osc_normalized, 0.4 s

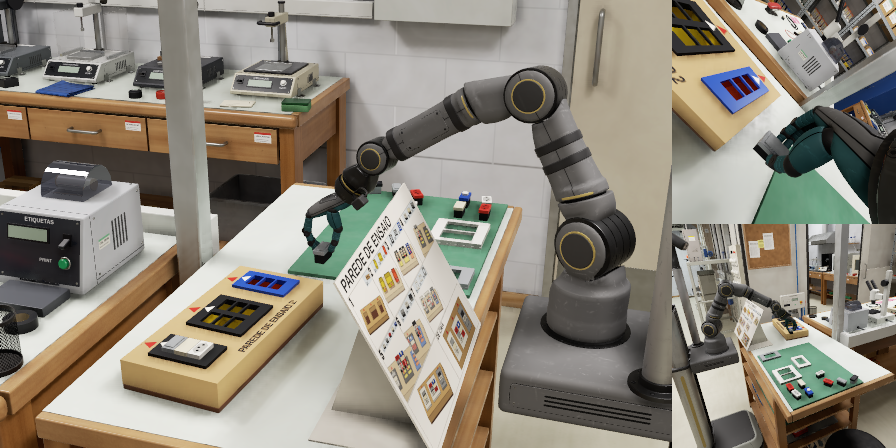R 561 -68 104, -1 -1 -100, 100 -1 -1, 19, tips 14 23 104, 17 55 105, 3 54 104. Base. Camera 21 1417 793, 30 -88 -38, -95 -33 0

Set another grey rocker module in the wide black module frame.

[0.231, 0.663, 0.004, -0.004, 0.000, -0.054, 0.90, 0.000, 0.000, 0.000, 0.000, 0.000, 0.000, 0.000, 0.000, 0.000, 0.000, 0.000, 0.000]
